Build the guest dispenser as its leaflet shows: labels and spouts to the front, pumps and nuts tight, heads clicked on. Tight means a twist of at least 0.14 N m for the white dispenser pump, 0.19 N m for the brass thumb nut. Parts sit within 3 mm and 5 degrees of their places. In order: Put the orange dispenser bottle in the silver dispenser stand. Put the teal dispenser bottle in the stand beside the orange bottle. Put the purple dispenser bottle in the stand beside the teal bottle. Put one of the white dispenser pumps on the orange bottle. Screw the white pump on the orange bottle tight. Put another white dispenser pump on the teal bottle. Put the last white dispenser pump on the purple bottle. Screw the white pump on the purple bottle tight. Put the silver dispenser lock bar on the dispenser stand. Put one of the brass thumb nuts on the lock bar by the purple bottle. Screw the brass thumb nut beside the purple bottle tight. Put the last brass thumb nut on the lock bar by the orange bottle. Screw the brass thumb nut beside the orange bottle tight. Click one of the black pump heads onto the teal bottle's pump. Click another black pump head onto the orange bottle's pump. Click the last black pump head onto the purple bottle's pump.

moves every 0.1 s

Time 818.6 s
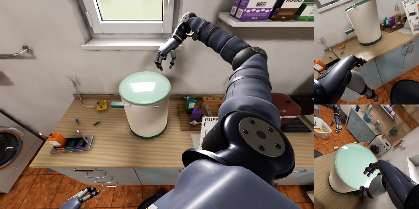C547 R511581400499600499405499470037t515521624i524573625m506573625r490541566l479539560e576546348 L434654257533594507493510401096t515512623i521394624m504394625r487393622l472396602e458626166 E456547

B500500482
B500500482
B500500483
B500500484
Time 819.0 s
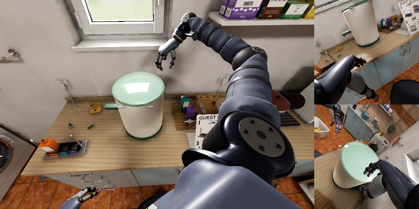C547 R511581400499600499405499470037t515521624i524573625m506573625r490541566l479539560e576546348 L434654257533594507493510401096t515512623i521394624m504394625r487393622l472396602e458626166 E456547

B500500484
B500500484
B500500485
B500500486
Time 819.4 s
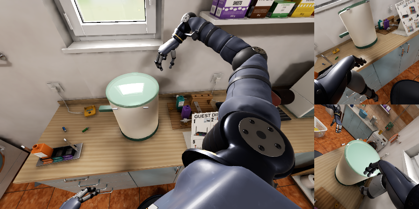C547 R511581400499600499405499470037t515521624i524573625m506573625r490541566l479539560e576546348 L434654257533594507493510401096t515512623i521394624m504394625r487393622l472396602e458626166 E456547

B500500487
B500500488
B500500490
B500500491
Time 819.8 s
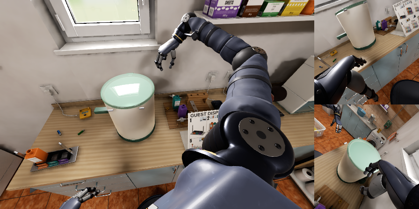C547 R511581400499600499405499470037t515521624i524573625m506573625r490541566l479539560e576546348 L434654257533594507493510401096t515512623i521394624m504394625r487393622l472396602e458626166 E456547

B500500493
B500500494
B500500496
hold
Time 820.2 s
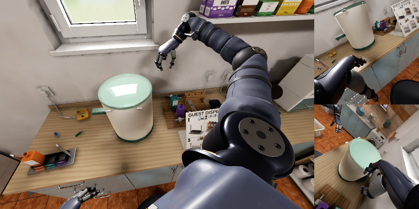C547 R511581400499600499405499470037t515521624i524573625m506573625r490541566l479539560e576546348 L434654257533594507493510401096t515512623i521394624m504394625r487393622l472396602e458626166 E456547

B500500499
B500500499
B500500497
B500500496
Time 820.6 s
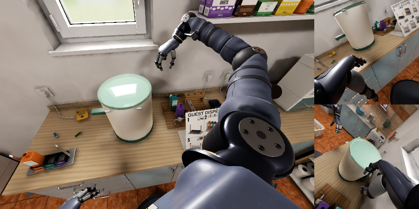C547 R511581400499600499405499470037t515521624i524573625m506573625r490541566l479539560e576546348 L434654257533594507493510401096t515512623i521394624m504394625r487393622l472396602e458626166 E456547

B500500494
B500500493
B500500492
B500500492
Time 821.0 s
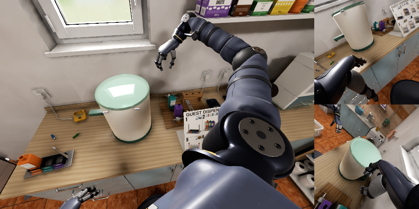C547 R511581400499600499405499470037t515521624i524573625m506573625r490541566l479539560e576546348 L434654257533594507493510401096t515512623i521394624m504394625r487393622l472396602e458626166 E456547

B500500492
B500500493
B500500493
B500500494
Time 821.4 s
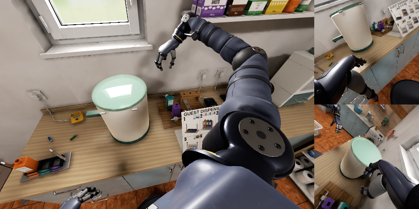C547 R511581400499600499405499470037t515521624i524573625m506573625r490541566l479539560e576546348 L434654257533594507493510401096t515512623i521394624m504394625r487393622l472396602e458626166 E456547

B500500495
B500500497
hold
hold
